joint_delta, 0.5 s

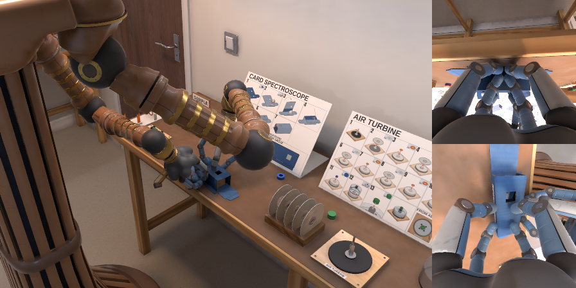R joints 49 57 -99 103 72 -98 -71, 525 -159 65, -32 3 -95, -59 77 23, 46, tips 0 -33 179, 32 0 179, 0 33 179, -34 -1 180. L joints 23 28 -108 111 -10 -96 36, 452 -148 25, 60 -6 -80, -49 76 -43, 10, tips 0 16 179, 16 0 179, 1 -14 178, -14 0 178. Torso joints 453. Base. Camera -346 -1121 978, 57 62 -54, 74 -68 -1

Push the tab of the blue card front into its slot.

R498496496496507497499485t500507498i501499500m500500500r509511496 L501505477490454509523526t500502500i500500500m490476508r479492508 B500500500
